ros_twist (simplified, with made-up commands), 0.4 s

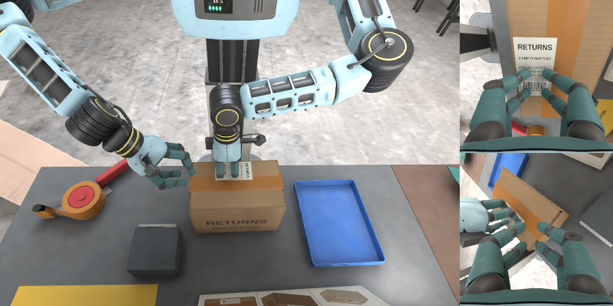R 443 -131 236, -2 57 -82, 57 -67 -48, 16, tips 18 -24 131, 19 9 132, -19 6 131, -19 -24 131. L 385 -22 176, 0 1 -100, 100 3 0, 16, tips 19 16 131, 19 -16 131, -19 -17 132, -19 16 131. Base. Camera 769 -23 739, -61 1 -79, 1 100 1

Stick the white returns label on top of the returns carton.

right_twist: {linear: {x: -0.007, y: 0.000, z: 0.011}, angular: {x: -0.28, y: -0.24, z: 0.42}}
right_gripper: {position: 0.016}
right_thumb: {thumb_x: 0.000, thumb_y: 0.000, thumb_z: 0.000}
right_index: {index_x: 0.000, index_y: 0.000, index_z: 0.000}
right_middle: {middle_x: 0.000, middle_y: 0.000, middle_z: 0.000}
right_ring: {ring_x: 0.000, ring_y: 0.000, ring_z: 0.000}
left_twist: {linear: {x: -0.001, y: 0.002, z: 0.030}, angular: {x: 0.00, y: 0.00, z: 0.00}}
left_gripper: {position: 0.016}
left_thumb: {thumb_x: 0.000, thumb_y: 0.000, thumb_z: 0.000}
left_index: {index_x: 0.000, index_y: 0.000, index_z: 0.000}
left_middle: {middle_x: 0.000, middle_y: 0.000, middle_z: 0.000}
left_ring: {ring_x: 0.000, ring_y: 0.000, ring_z: 0.000}
cmd_vel: {linear: {x: 0.000, y: 0.000}, angular: {z: 0.000}}
